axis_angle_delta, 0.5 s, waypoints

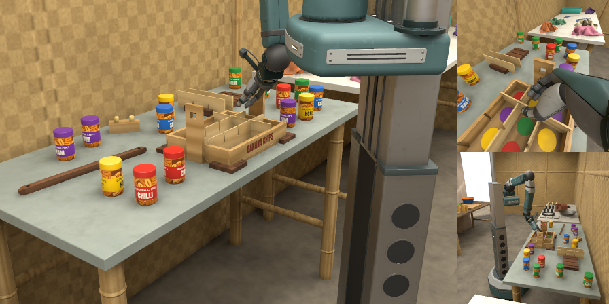R 218 -419 123, 61 -21 -76, -49 -86 -16, 25, tips 15 26 124, 21 67 125, 4 67 125. Base. Camera 328 1111 572, -4 -93 -37, -100 4 -1

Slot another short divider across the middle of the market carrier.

position: -0.1 0.0 0.1; rotation: -0.13 0.73 -0.67 0.1; thumb: 0.0 -0.1 0.0; index: 0.0 0.1 0.0; middle: 0.0 0.0 0.0
base: 7.2 -0.2 -4.4
